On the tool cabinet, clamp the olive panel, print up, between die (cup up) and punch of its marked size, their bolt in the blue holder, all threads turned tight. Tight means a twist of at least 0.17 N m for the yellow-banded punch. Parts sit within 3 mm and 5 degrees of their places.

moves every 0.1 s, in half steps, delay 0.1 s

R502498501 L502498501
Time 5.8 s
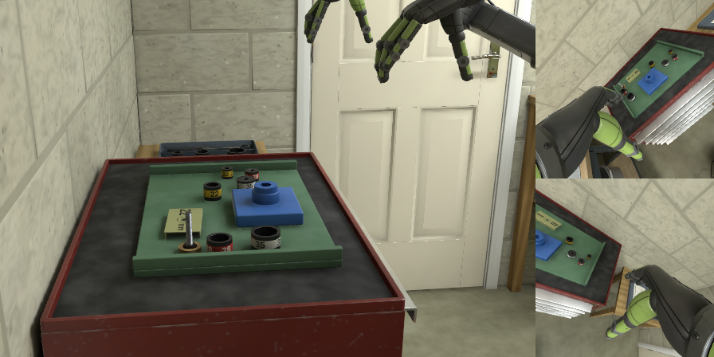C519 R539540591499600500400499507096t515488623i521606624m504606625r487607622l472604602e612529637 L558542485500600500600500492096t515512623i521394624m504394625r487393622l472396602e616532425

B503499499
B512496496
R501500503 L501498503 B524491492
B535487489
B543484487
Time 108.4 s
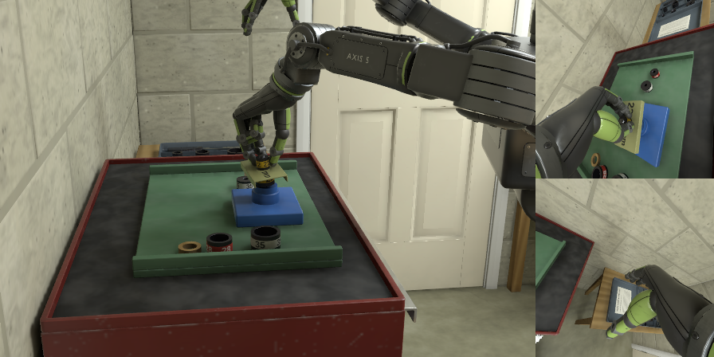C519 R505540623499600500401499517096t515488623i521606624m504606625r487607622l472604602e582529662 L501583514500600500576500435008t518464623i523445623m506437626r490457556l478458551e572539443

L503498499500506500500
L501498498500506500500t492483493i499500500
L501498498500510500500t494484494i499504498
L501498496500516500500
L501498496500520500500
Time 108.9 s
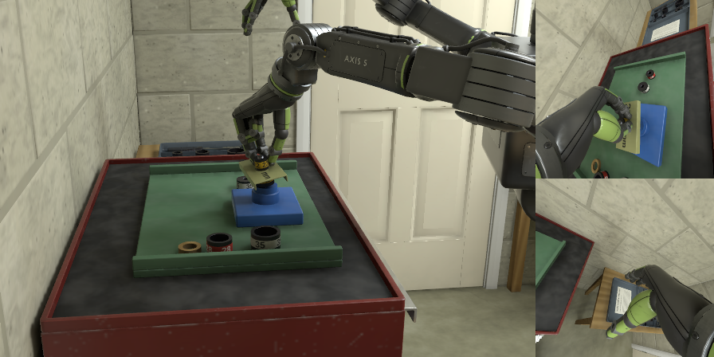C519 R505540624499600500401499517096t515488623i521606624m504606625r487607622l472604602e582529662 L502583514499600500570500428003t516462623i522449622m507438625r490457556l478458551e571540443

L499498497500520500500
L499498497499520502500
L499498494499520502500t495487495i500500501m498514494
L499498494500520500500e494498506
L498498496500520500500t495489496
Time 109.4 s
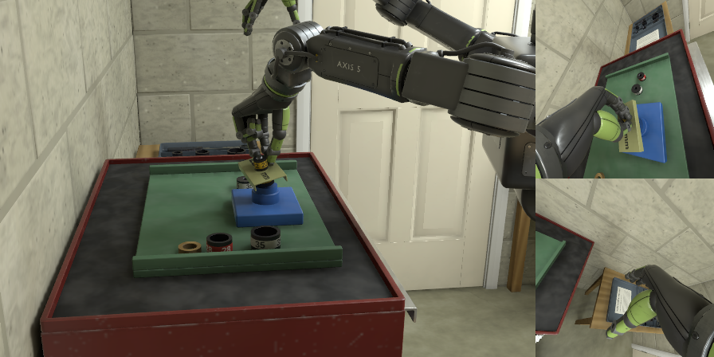C519 R505540624499600500401499517096t515488623i521606624m504606625r487607622l472604602e582529662 L502583514499600500556500417001t515461623i522449622m506441625r490457556l478458551e570541444

L498500496500520500500t495490496m500510496
L496500495500520500500t495492497i501498501m500509497
L496500495499520502500t495494498i501497501m500507497
L498500496499520502500t500494498i501496501m499505498
L498500496500520500500t499496499i500496501m500504499
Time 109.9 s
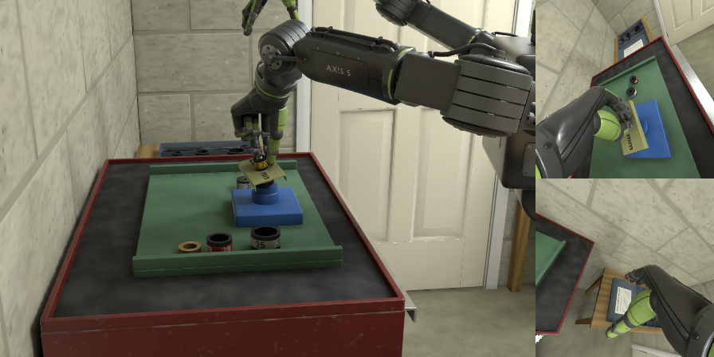C519 R505540624499600500401499517096t515488623i521606624m504606625r487607622l472604602e582529662 L502582514499600500539500408002t517461623i523447623m506442625r490457556l478458551e568542445

L498500496500520500500t498498499i500497501m500503499r500500501
L499502497500520500500t496499500r500501502l500500501
L499502497498520499500t495500500l501501502
L499502497498520499500t494499500r500501502
L498502496500520500500
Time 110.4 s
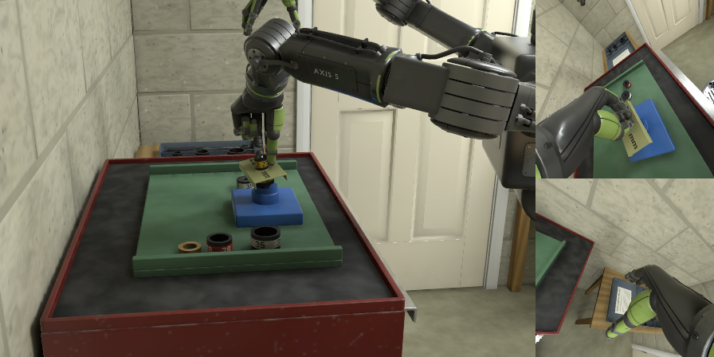C519 R505540624499600500401499517096t515488623i521606624m504606625r487607622l472604602e582529662 L502582514500600500519500402003t520461623i523444624m507442625r490458558l479459553e564543448

L498502496499516502500t495500500l500500501
Lr500500501
Lm500502499l500500501
Lt494502500i501499500r500501502l500501502
L501498498500500500500i501498501r500501502
Lr500501502
Ll501500501
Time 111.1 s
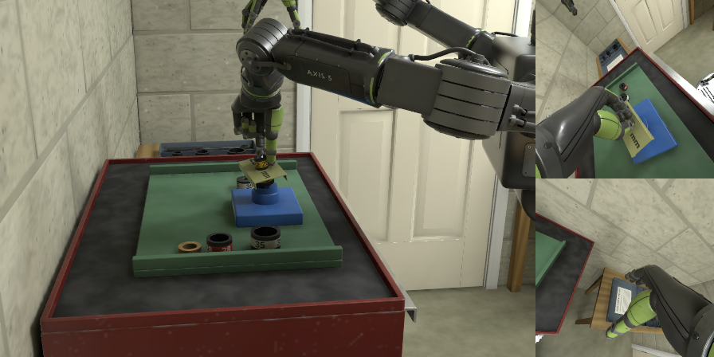C519 R505540624499600500401499517096t515488623i521606624m504606625r487607622l472604602e582529662 L502582514499600500512500401003t521461623i523443624m507442625r490459561l478460555e563543449

Lr500500501
L500500500
L503498499500500500500
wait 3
L499500497i500499500l500500501
L498504496497496501500t495505501i500496500m500498500r500500502l500500502
L498504496497492501500t495510501i500493500m500493500
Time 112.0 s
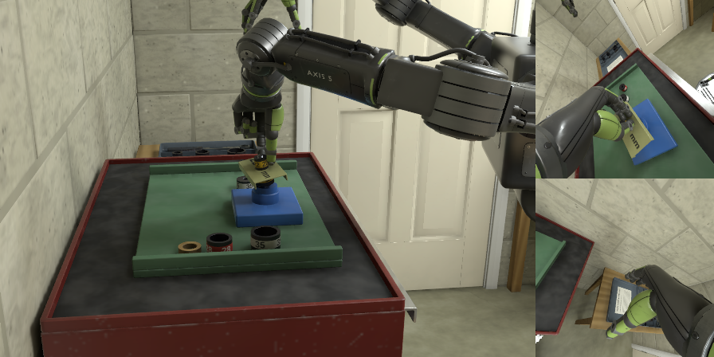C519 R505540623499600500401499517096t515488623i521606624m504606625r487607622l472604602e582529662 L502582514499600500512500401004t520461623i524442624m507442625r490459562l479460557e563544449

L498502496498490499500t495512501i500491501m500491500r500500502l500501503
L498502499500490500500t495511500i500491501r500500502l500500502
L500502500500490500500t496507500i500493501
L504498501500490500500t499502500i500498500l500500501
L506496502500490500500r500501501
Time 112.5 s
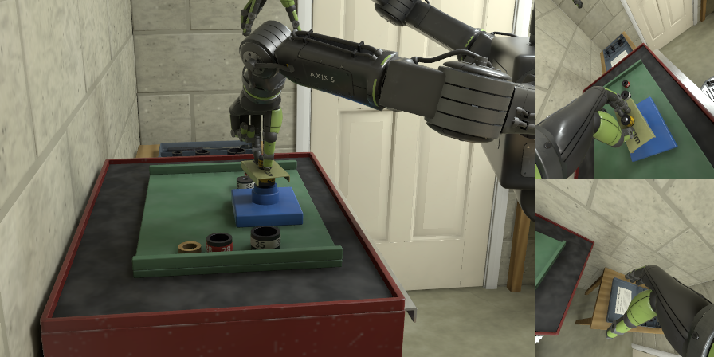C519 R505540623499600500401499517096t515488623i521606624m504606625r487607622l472604602e582529662 L501583513499600500520500402027t514475624i523432625m507433625r490459565l478461559e564544448

hold
Lt501499500
hold
hold
Lt500496500i500504500m500504500
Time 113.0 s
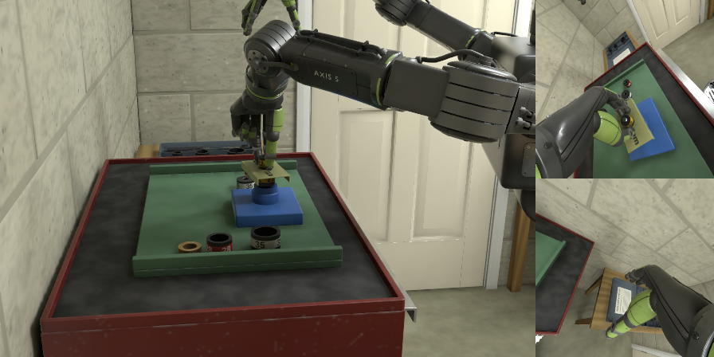C519 R505540623499600500401499517096t515488623i521606624m504606625r487607622l472604602e582529662 L501583513499600500523500403026t515474624i523432625m507433625r490460566l478461560e565544447

L503498502
Lt500496500i500504500m500504500
L502498501499502502500t500496500i500505500m500504500
L502498501500508500500m500504500
L502498501500516500500t500501500i500505500m499500500
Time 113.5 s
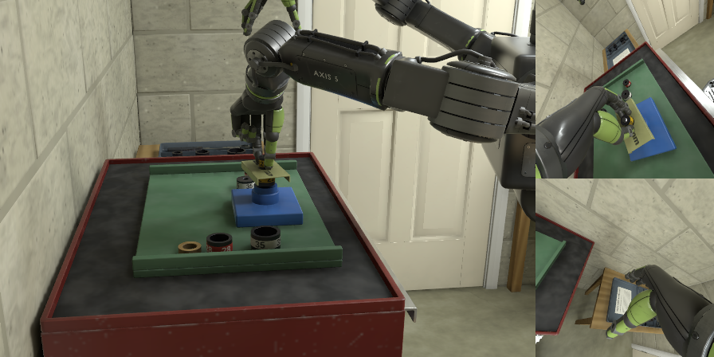C519 R505540623499600500401499517096t515488623i521606624m504606625r487607622l472604602e582529662 L501583514499600500522500402017t515470624i524438625m507437625r490460566l478461560e565544447

L502498501500520500500t501490497i499504499m499504498r500500499l501500499
L502498501500520500500t502478492i498509496m499510495r500500497l501500497
L502498501500520500500t502473490i498510496m500512495
L503496502500520500500t502476491m500510496r500500497
L503496502500520500500t501477491i498512495m499511495r500500497l501500497
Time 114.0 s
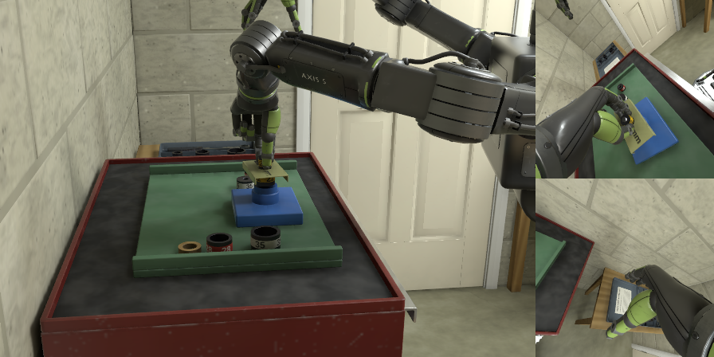C519 R505540623499600500401499517096t515488623i521606624m504606625r487607622l472604602e582529662 L501583513499600500504500400013t516467624i523439625m506439625r490460563l479461557e562544450

L503496502500520500500r500500497
L503496502499520502500r500500497e487496516
L502496501499520502500i499512496r500500497l500500498
L502496501500520500500
L502496501500520500500t499474489i498513495m501513494r500499498l500500498
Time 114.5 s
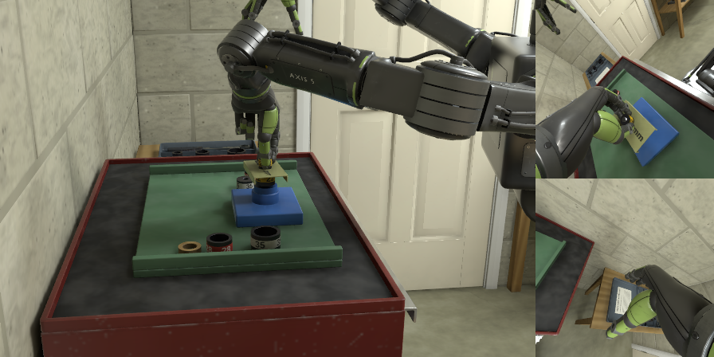C519 R505540623499600500401499517096t515488623i521606624m504606625r487607622l472604602e582529662 L501583513499600500483500401012t518466623i524440625m505439624r491460559l479461554e558545454

L503496502500520500500t499472487i497515494m501514493l500499498
L504496501500520500500t498469485i497516493m500516492r499499498
L504496501498520499500m500516493r499499499
L504496501498520499500t497469486i497516494r499499499l500499499
L503496502500516500500t496470486i496515494
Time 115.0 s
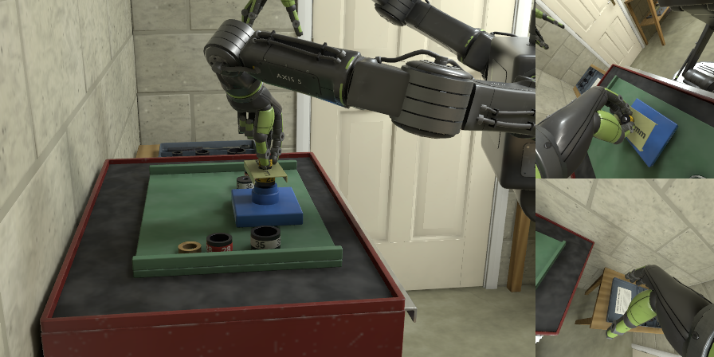C519 R505540623499600500401499517096t515488623i521606624m504606625r487607622l472604602e582529662 L501583513500600500465500406011t520466623i525441624m507439625r490459557l479460552e555545458

L503496502499510502500t495471487i496514495m499515493r500498499l500499499
L503496499499508502500t494473488i497512495m499513494e496492509
L503496499500508500500t493475489
L502498501500508500500t493477490i498511496m499513494
L502498501500508500500t492477491m499512494
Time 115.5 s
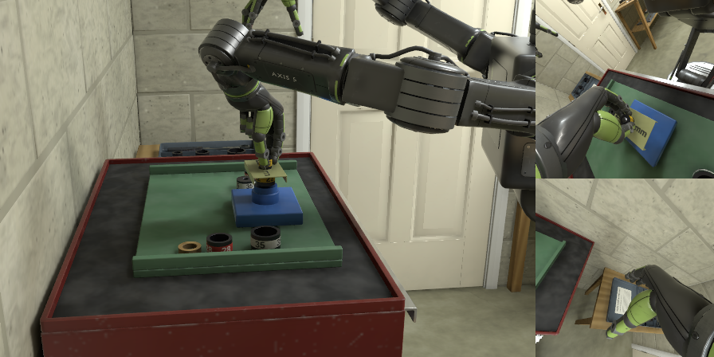C519 R505540623499600500401499517096t515488623i521606624m504606625r487607622l472604602e582529662 L501583513499600500459500409011t520466623i524441625m507439625r490457556l478459551e554544460

L503498499498506499500t491478491
L502498501498506499500i498510496
L502498501500508500500t491478491
L502498501500498500500
hold
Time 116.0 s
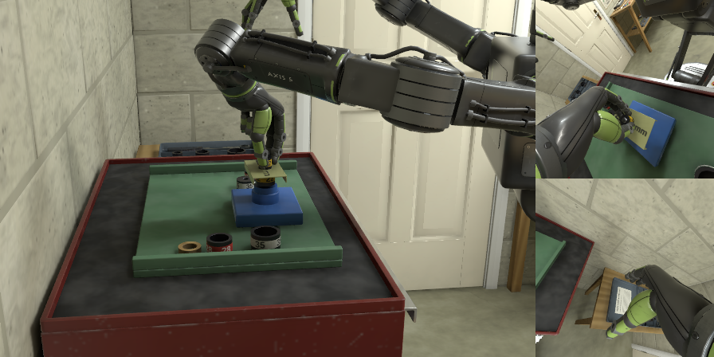C519 R505540623499600500401499517096t515488623i521606624m504606625r487607622l472604602e582529662 L501583513500600500454500411012t519467624i523440625m506439625r490457556l478459551e553544462

Lt490477491
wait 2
Lt495483494i499507498m500509496
L503500499t497494498i500503499m500503499
Lt500501500i500499500m500499500
Lt500503500i500497500m500497500
L502500501500502500500t499505500i500495500m500495500
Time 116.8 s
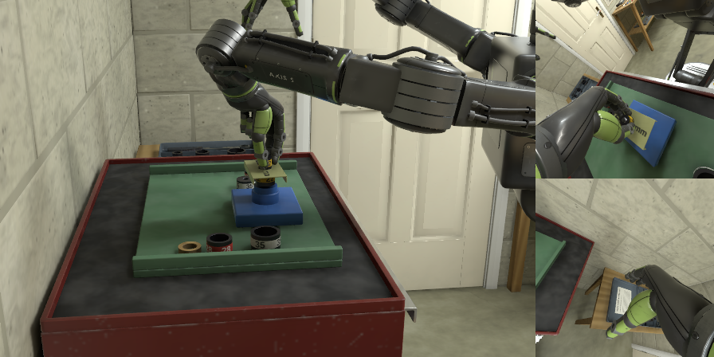C519 R505540623499600500401499517096t515488623i521606624m504606625r487607622l472604602e582529662 L501583513500600500456500410014t519468624i523439625m506438625r490457556l478459551e553544461

L502498501t497516500i500484500m500485500r500501502l500500503
L503484499t496515500i500484500r500502506l500501503
L504466501500496500500t497510500i500490500m501491500r500501505l501502506
L514442500500482500500r500501503l500501504
L527422496500470500500t499500500r500500502l500500503
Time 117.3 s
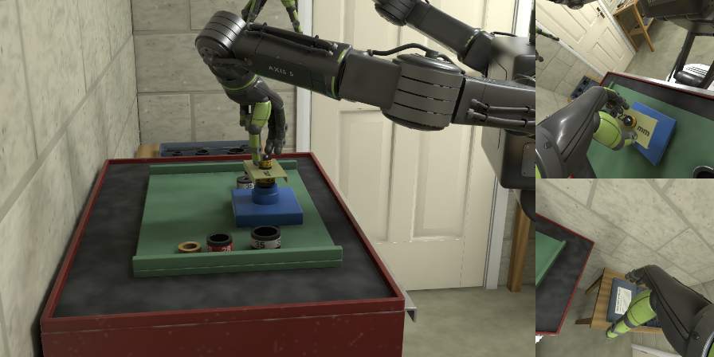C519 R505540623499600500401499517096t515488623i521606624m504606625r487607622l472604602e582529662 L501579513500600500458500409045t516483624i523423625m506423625r490459561l478460555e553543461

L546420492500462500500r500500502l500500502e544470455
L560434489500460500500r500500502e555476445
L552452491500470500500r500500502e545486458
L531470497501482498500r500500502l501500501
L512486501501490498500r500500502
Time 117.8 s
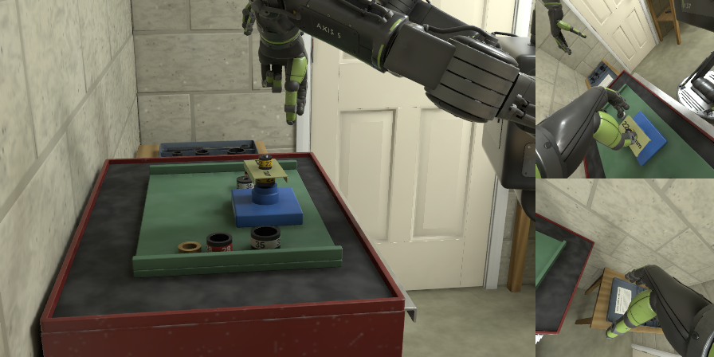C519 R506540623499600500401499517096t515488623i521606624m504606625r487607622l472604602e582529662 L513562511500600500488500401045t515483624i523423625m507423625r490459564l478460558e565537450

L503496502l500500501
Lr500501501
hold
hold
hold
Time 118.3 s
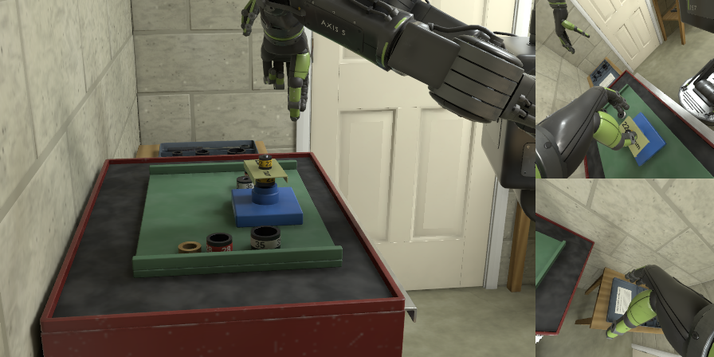C519 R505540623499600500401499517096t515488623i521606624m504606625r487607622l472604602e582529662 L513561511500600500491500400045t515483624i523423625m507423625r490460566l478460559e566537449

hold
L504496501
hold
hold
hold
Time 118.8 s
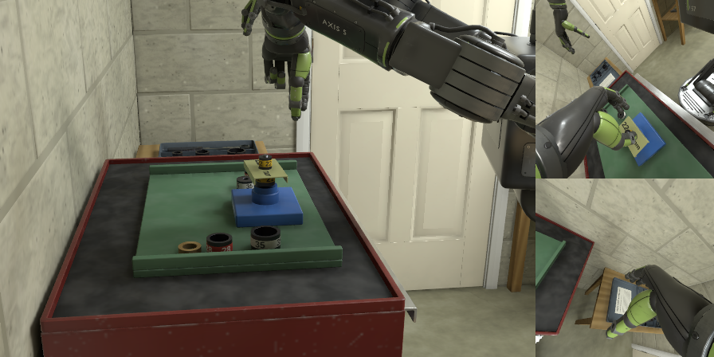C519 R505540623499600500401499517096t515488623i521606624m504606625r487607622l472604602e582529662 L514561511500600500491500400045t515483624i523423625m507423625r490460566l478460559e566537448

L502498501
hold
hold
hold
hold
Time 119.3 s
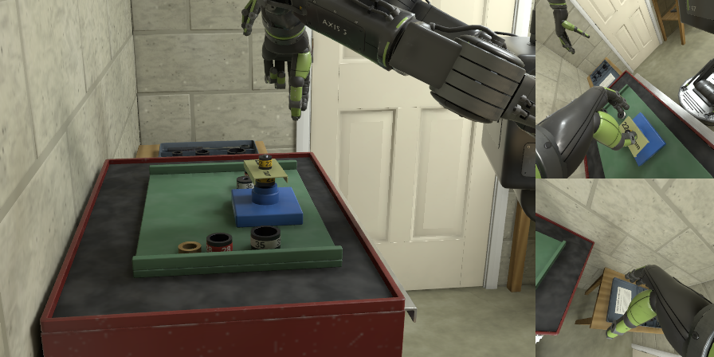C519 R505540623499600500401499517096t515488623i521606624m504606625r487607622l472604602e582529662 L514561511500600500491500400045t515483624i523423625m507423625r490460566l478460559e566537448

done
